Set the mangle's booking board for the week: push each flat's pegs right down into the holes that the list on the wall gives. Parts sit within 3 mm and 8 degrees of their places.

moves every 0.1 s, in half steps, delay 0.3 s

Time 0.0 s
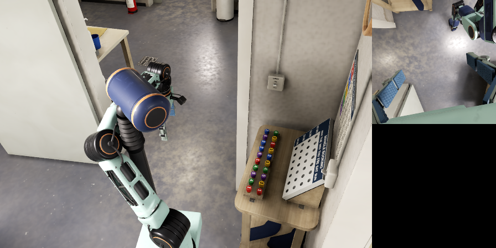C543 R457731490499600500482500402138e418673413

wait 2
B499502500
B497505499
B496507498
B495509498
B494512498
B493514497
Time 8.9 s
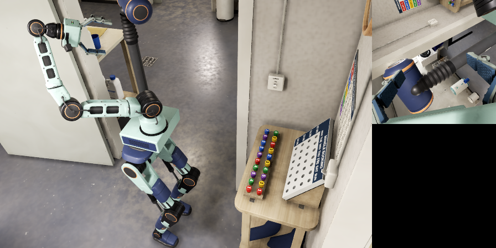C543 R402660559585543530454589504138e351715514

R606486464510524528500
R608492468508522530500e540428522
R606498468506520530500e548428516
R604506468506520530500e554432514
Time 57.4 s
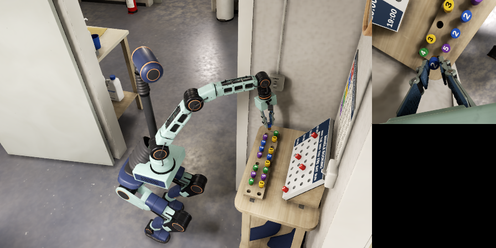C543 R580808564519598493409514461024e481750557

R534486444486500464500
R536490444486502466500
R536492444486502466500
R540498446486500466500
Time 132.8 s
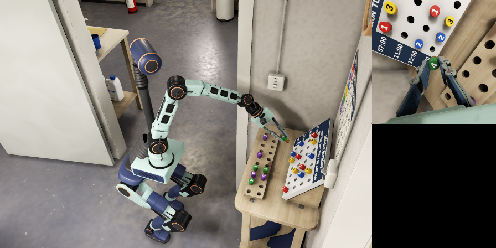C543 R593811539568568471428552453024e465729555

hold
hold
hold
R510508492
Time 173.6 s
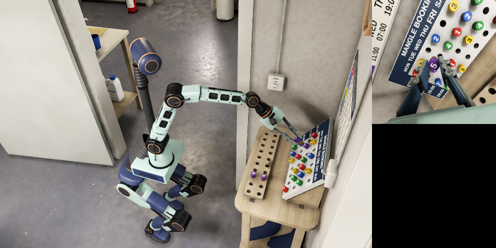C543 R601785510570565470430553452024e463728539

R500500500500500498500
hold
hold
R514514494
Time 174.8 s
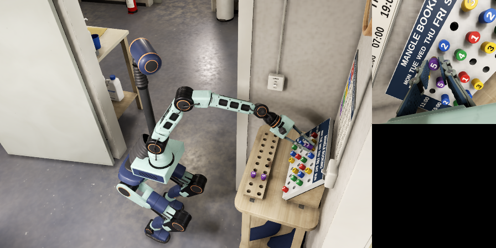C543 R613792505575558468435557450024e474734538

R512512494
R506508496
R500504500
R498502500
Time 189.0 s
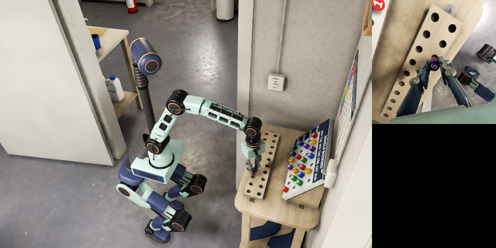C543 R549815495506600497408504462024e466731530

R536474462486500466500
R538480460484500466500
R538482458484500466500
R540484460486500466500
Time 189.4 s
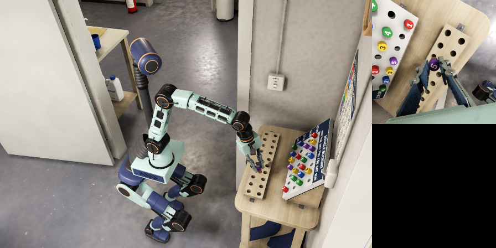C543 R554805489531594487411523460024e454726535

R540486460486500466500
R544494460484500466500
R546498462484500464500
R546510464486498468500
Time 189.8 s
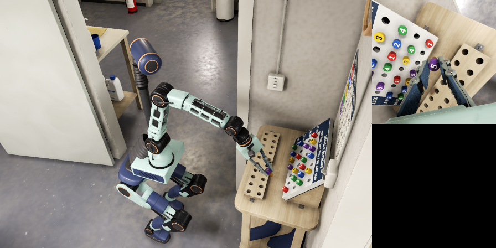C543 R563802480553581477419540457024e450724536

R542520470488500474500
R530520480492500482500
R514510492
R502502498500500498500
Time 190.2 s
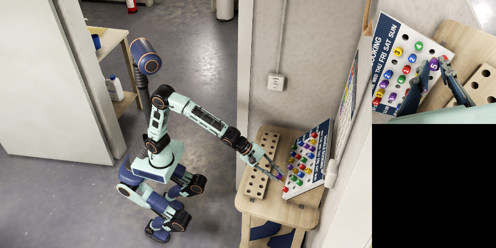C543 R573803472571563469431554451024e450725534

hold
hold
hold
R508510500502500498500
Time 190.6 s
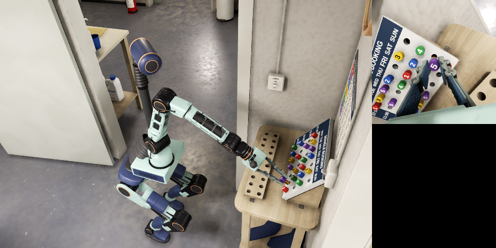C543 R575805470575558468434556450024e452726529

R516518498
R522520494
R522516492
R522516490
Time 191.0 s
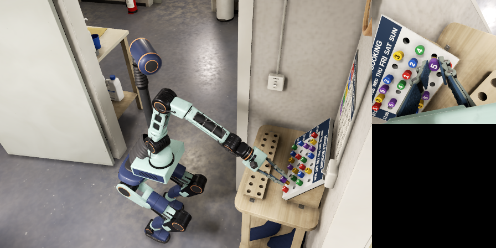C543 R576806470575558468435557450024e452726528

R522516492
R522516490
R522516490
R524520492
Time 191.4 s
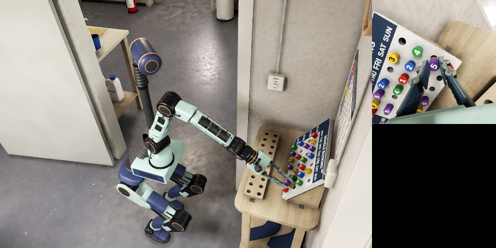C543 R581810468575558468435557450024e457729525

R524522490
R520518492
hold
R506506498
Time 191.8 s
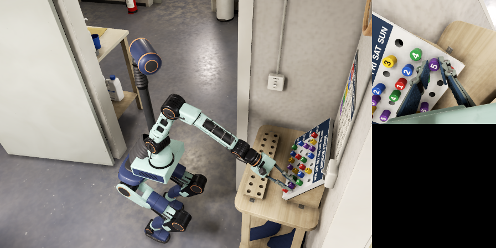C543 R586813466575558468435557450024e461731522

R500502502
R498502502
hold
hold
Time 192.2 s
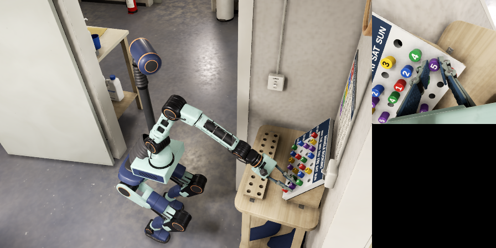C543 R586813466575558468435557450024e463732522

R498502502502500502536
hold
R500500500500500500500
hold
hold
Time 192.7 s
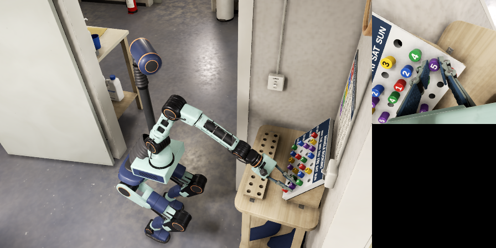C543 R586814466575558468435557451025e462732522

hold
R490492504
R472478512
R454462520
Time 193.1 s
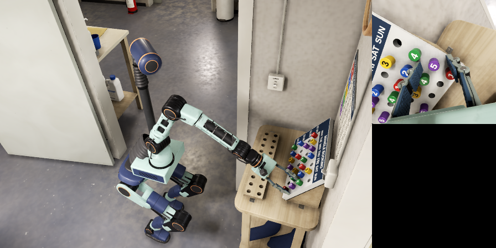C543 R586814466575558468435557451060e462732522

R442450524
R438442526
R442436524
R452440522
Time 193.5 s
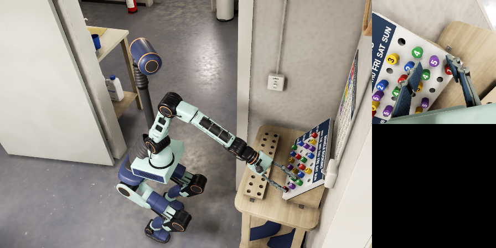C543 R580809469575558468435558451060e456729525

R464450516
R478468508
R490488502
R498498500
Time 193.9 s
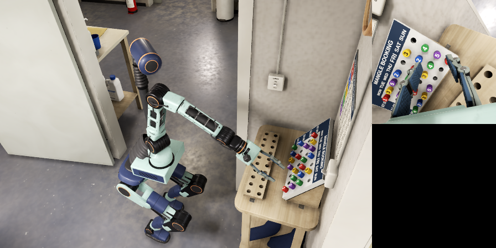C543 R568796474575557468435558450060e443723536

hold
hold
hold
hold
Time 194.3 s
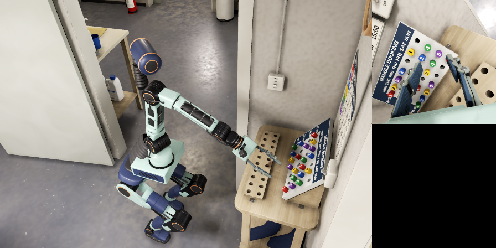C543 R565791475575558468435558451060e440722539

hold
hold
hold
hold
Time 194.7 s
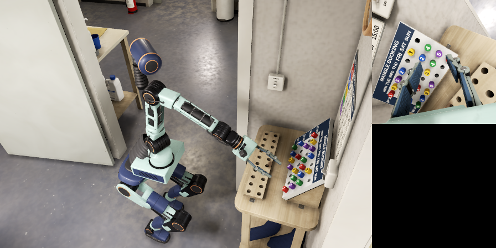C543 R565791475575558468435558451060e440722539

hold
hold
hold
hold
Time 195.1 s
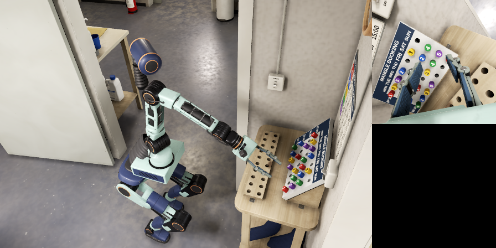C543 R565791475575558468435558451060e440722539

done
